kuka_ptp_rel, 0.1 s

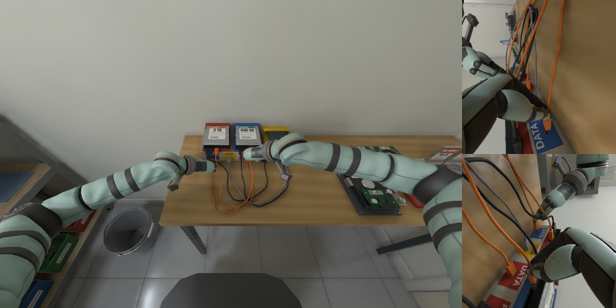R joints 67 55 -66 112 61 -46 -6, 536 -71 909, 61 -2 -79, 5 100 1, 0, tips 13 32 105, 14 45 105, 6 37 57. L joints 48 50 -53 108 62 -39 -36, 534 79 857, 70 -9 -71, 9 99 -4, 0, tips 13 -35 106, 14 -46 106, 5 -37 57. Torso joints 227. Base. Head 0 40. Camera 154 0 1349, 67 0 -74, 0 -100 0

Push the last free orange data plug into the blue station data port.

R: PTP_REL {A1 -0.08, A2 -0.04, A3 0.03, A4 -0.17, A5 0.24, A6 0.19, A7 -0.11}
L: GRIP(0.3)
